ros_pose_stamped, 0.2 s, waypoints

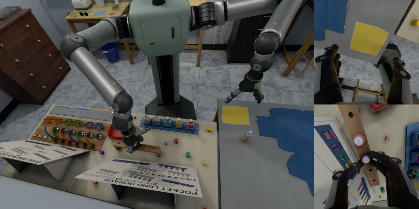R 621 -157 850, 0 0 -100, -91 42 0, 11, tips 0 -16 145, 23 14 146, 0 13 147, -23 102 129. L 418 393 890, -1 0 -100, 4 -100 0, 126, tips 0 76 145, 23 -74 147, 0 -74 147, -23 -74 147. Base. Camera 916 24 1557, -60 -9 -79, 1 99 -12
right_pose: {position: {x: 0.6206, y: -0.1574, z: 0.8498}, orientation: {x: -0.540, y: 0.842, z: 0.001, w: 0.000}}
right_gripper: {position: 0.0110}
right_thumb: {thumb_x: 0.0000, thumb_y: -0.0156, thumb_z: 0.1449}
right_index: {index_x: 0.0230, index_y: 0.0140, index_z: 0.1464}
right_middle: {middle_x: 0.0000, middle_y: 0.0130, middle_z: 0.1465}
right_ring: {ring_x: -0.0230, ring_y: 0.1023, ring_z: 0.1295}
left_pose: {position: {x: 0.4185, y: 0.3929, z: 0.8898}, orientation: {x: -1.000, y: -0.022, z: 0.003, w: 0.002}}
left_gripper: {position: 0.1261}
left_thumb: {thumb_x: 0.0000, thumb_y: 0.0757, thumb_z: 0.1449}
left_index: {index_x: 0.0230, index_y: -0.0740, index_z: 0.1466}
left_middle: {middle_x: 0.0000, middle_y: -0.0740, middle_z: 0.1466}
left_ring: {ring_x: -0.0230, ring_y: -0.0740, ring_z: 0.1465}
base: {forward: 0.0000, left: 0.0000, turn_left: 0.000}

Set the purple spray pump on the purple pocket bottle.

right_pose: {position: {x: 0.6207, y: -0.1574, z: 0.8495}, orientation: {x: -0.540, y: 0.842, z: 0.001, w: 0.000}}
right_gripper: {position: 0.0000}
right_thumb: {thumb_x: 0.0000, thumb_y: -0.0076, thumb_z: 0.1419}
right_index: {index_x: 0.0230, index_y: 0.0089, index_z: 0.1450}
right_middle: {middle_x: 0.0000, middle_y: 0.0069, middle_z: 0.1451}
right_ring: {ring_x: -0.0230, ring_y: 0.0963, ring_z: 0.1345}
left_pose: {position: {x: 0.4185, y: 0.3930, z: 0.8898}, orientation: {x: -1.000, y: -0.022, z: 0.003, w: 0.002}}
base: {forward: -0.0001, left: -0.0001, turn_left: 0.000}
